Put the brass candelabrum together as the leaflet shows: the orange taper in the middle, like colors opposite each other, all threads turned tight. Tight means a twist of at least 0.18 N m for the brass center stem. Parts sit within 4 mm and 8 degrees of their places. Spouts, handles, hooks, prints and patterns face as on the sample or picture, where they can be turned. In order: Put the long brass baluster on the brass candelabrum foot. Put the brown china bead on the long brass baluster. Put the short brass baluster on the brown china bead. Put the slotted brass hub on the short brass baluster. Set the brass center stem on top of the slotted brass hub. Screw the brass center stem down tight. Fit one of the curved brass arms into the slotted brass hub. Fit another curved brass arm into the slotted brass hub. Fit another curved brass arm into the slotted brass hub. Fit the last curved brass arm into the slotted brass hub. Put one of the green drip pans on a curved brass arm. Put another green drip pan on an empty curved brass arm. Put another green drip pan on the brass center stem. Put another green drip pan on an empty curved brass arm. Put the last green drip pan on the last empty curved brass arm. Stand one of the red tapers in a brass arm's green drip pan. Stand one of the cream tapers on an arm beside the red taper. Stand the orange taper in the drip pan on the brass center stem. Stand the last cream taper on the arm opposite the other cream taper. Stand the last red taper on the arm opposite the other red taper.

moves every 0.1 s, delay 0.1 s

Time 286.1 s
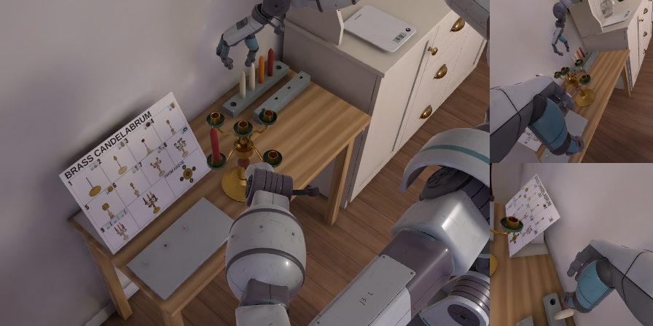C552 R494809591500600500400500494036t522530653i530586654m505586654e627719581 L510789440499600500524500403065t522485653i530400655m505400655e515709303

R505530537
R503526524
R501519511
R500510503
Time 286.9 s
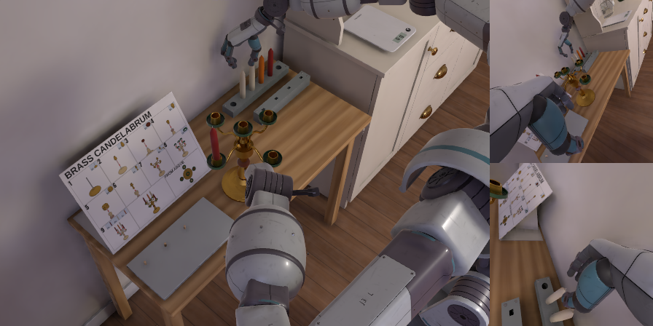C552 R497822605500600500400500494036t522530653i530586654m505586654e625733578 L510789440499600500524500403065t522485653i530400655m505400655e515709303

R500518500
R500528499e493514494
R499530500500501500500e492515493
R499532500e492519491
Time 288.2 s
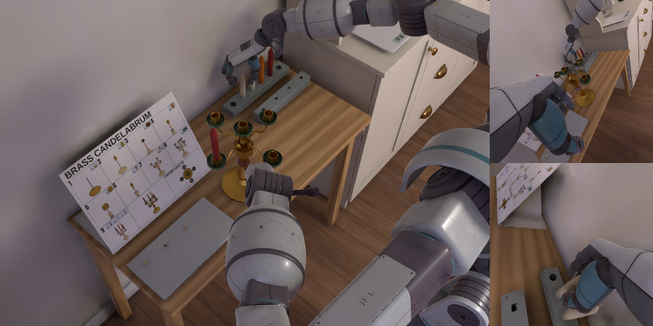C552 R496843604500600500400500494036t522530653i530586654m505586654e619746572 L510789440499600500524500403065t522485653i530400655m505400655e515709303

R500500500
Rt500505500m500495500
Rt500504500i500496500m500495500
Rt500504500m500495500
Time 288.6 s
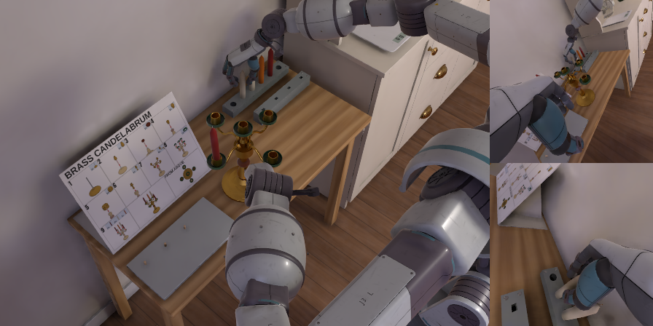C552 R496843604500600500400500494025t522536653i530582654m505580654e619746572 L510789440499600500524500403065t522485653i530400655m505400655e515709303

Rt500504500i500496500m500495500
Rt499504500i500496500m500495500
Rt499504500i500496500m500495500
Rt500504500i500496500m500495500
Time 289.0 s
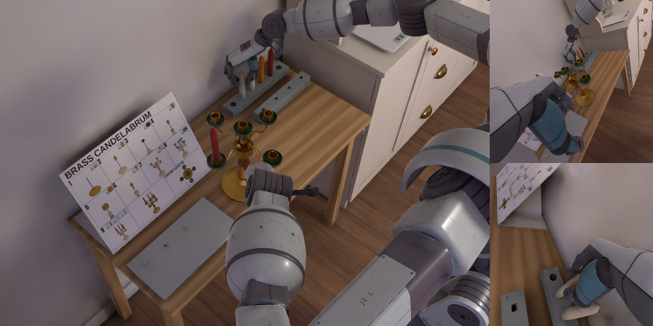C552 R496843604500600500400500494015t521541653i530577654m505574655e619746572 L510789440499600500524500403065t522485653i530400655m505400655e515709303

Rt500502500i500496500m500498500
Rt500499500i500496501m500500499
Rt500501499i500501500m500499499
Rt501508498i500498499m501497499
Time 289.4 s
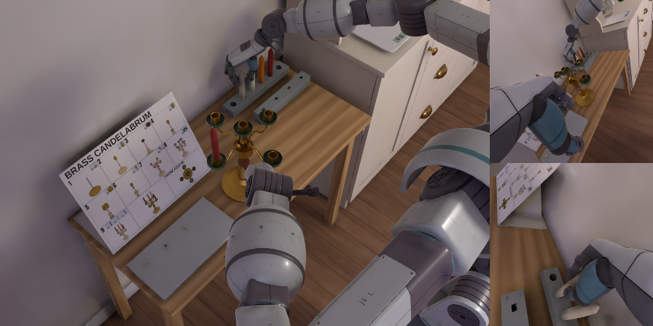C552 R496843604500600500400500494012t521541654i530574655m505572654e619746572 L510789440499600500524500403065t522485653i530400655m505400655e515709303

Rt501513497i500495498m501495499
Rt501512497i500494498
Ri499493498m500495498
hold
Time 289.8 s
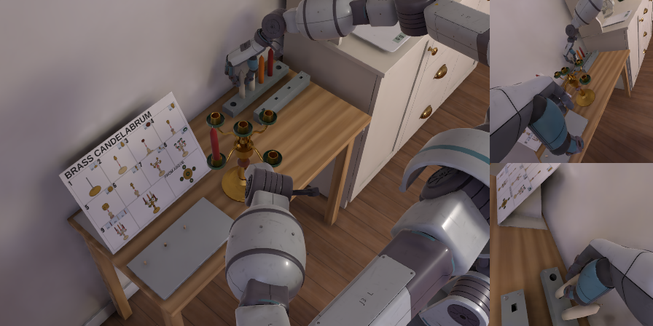C552 R496843604500600500400500494009t522544653i530574655m506572655e619746572 L510789440499600500524500403065t522485653i530400655m505400655e515709303

hold
R500493500i500494498
R500485500
R500480501
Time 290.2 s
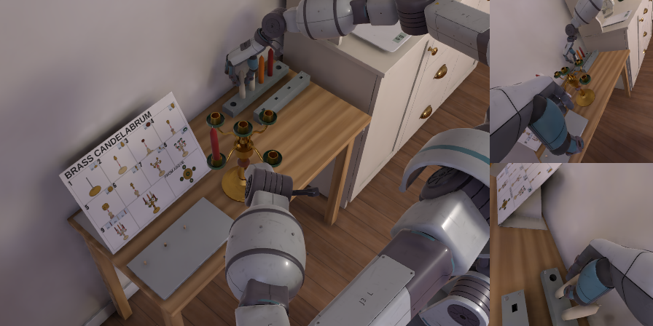C552 R496842604500600500400500495009t522544653i530574655m506571655e620745573 L510789440499600500524500403065t522485653i530400655m505400655e515709303

R500480499
R501479497e506483508
R502474494e509478510
R504466483t500510497i500493498e515471512
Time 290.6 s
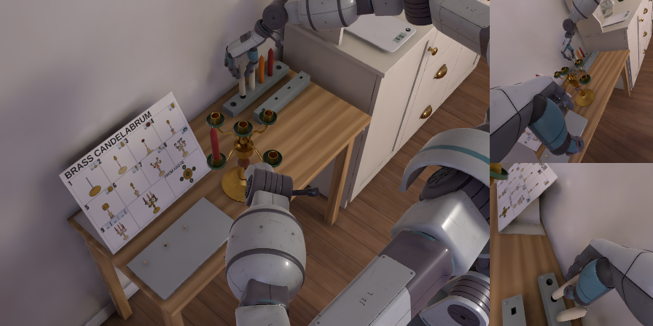C552 R496834604500600500400500495009t522544653i530574654m506571655e622739576 L510789440499600500524500403065t522485653i530400655m505400655e515709303

R506460473e519465513
R508459465e519462512
R509462461500500500500t500512496i499493497m500495498e517463510
R509464459t500514496i499492497m501494498e515465508
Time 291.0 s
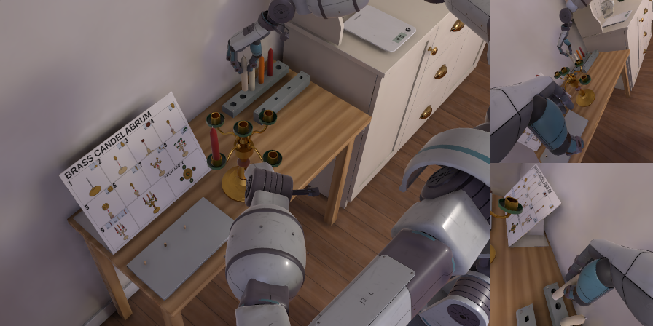C552 R499815591500600500400500495009t522544653i530573654m506571655e630725581 L510789440499600500524500403065t522485653i530400655m505400655e515709303

R509464458e513467506
R509466457499499500500e511469504
R509466456
R510467456499500500500
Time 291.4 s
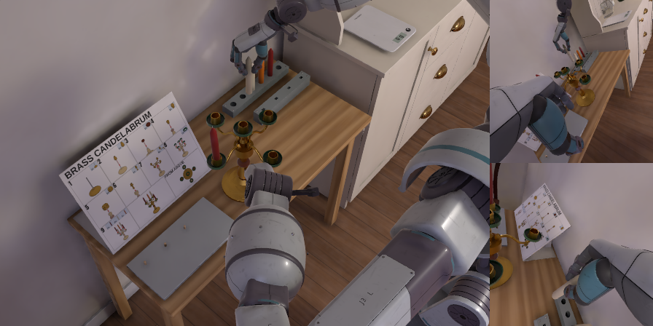C552 R503800572498600501400498494008t522544653i530573654m506572655e636709584 L510789440500600500524500403065t522485653i530400655m505400655e515709303

R510469455
R509470455500500500500e504478499
R509471454e502478498
R510472453e501481498
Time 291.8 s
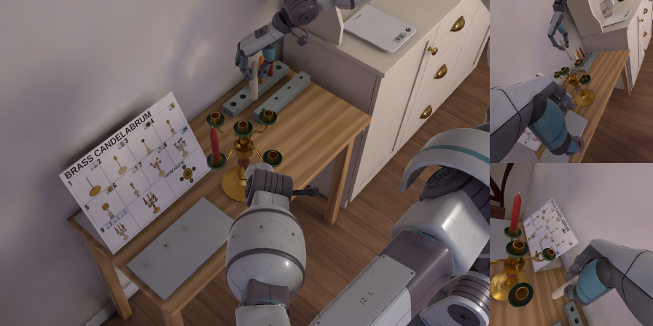C552 R507786553497600501400497494008t522544653i530573654m506572655e639699584 L510789440499600500524500403065t522485653i530400655m505400655e515709303

R510474452500499500500e500484498
R510476452e496485497
R510476451e494485496
R511481450499500500500e491488495
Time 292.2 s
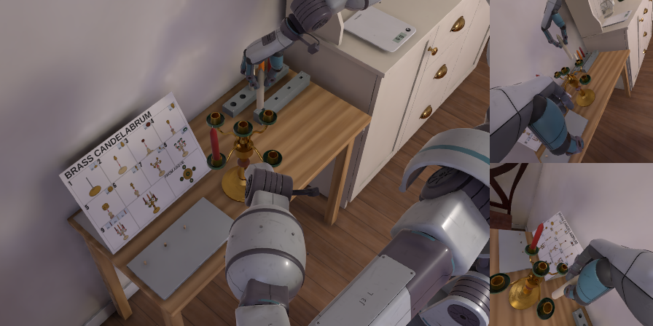C552 R511776534497600501400497494008t522544653i530573654m506572655e639691583 L510789440499600500524500403065t522485653i530400655m505400655e515709303

R511483449e488489494
R511489448500500500500e483493493
R511497448e478498493
R510510454e477506494
